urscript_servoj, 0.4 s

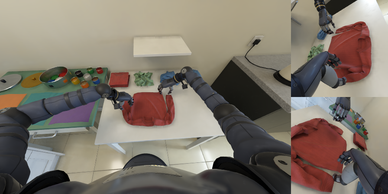R joints 48 30 -42 64 82 -76 -68, 597 -191 72, 0 0 -100, 14 99 0, 43, tips 15 17 124, 21 76 125, 4 76 125, -13 77 122, -28 78 109. L joints 62 45 -83 108 64 -54 7, 474 100 100, -7 9 -99, -54 84 11, 47, tips 15 -16 124, 21 -77 125, 4 -78 125, -12 -78 122, -27 -81 109. Torso joints 739. Base. Camera 124 -5 662, 60 -4 -80, -7 -100 0
servoj([0.8292, 0.5161, -0.7348, 1.1116, 1.4273, -1.3294, -1.1833]) # right
rq_move(139) # right
set_thumb([0.015, 0.017, 0.124]) # right
set_index([0.021, 0.076, 0.125]) # right
set_middle([0.004, 0.076, 0.125]) # right
set_ring([-0.013, 0.077, 0.122]) # right
set_little([-0.028, 0.078, 0.109]) # right
servoj([1.0842, 0.7861, -1.4495, 1.8928, 1.1143, -0.9359, 0.1308]) # left
rq_move(130) # left
set_thumb([0.015, -0.016, 0.124]) # left
set_index([0.021, -0.077, 0.125]) # left
set_middle([0.004, -0.078, 0.125]) # left
set_ring([-0.012, -0.078, 0.122]) # left
set_little([-0.027, -0.081, 0.109]) # left
set_torso([0.739])
set_base([0.000, 0.000, 0.0000])

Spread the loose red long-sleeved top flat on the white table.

servoj([0.8119, 0.5493, -0.7200, 1.0955, 1.4575, -1.3557, -1.2691]) # right
rq_move(138) # right
set_little([-0.028, 0.079, 0.109]) # right
servoj([1.1087, 0.7501, -1.4532, 1.6491, 1.4193, -0.8511, -0.3515]) # left
set_thumb([0.015, -0.016, 0.125]) # left
set_base([0.000, 0.000, 0.0005])
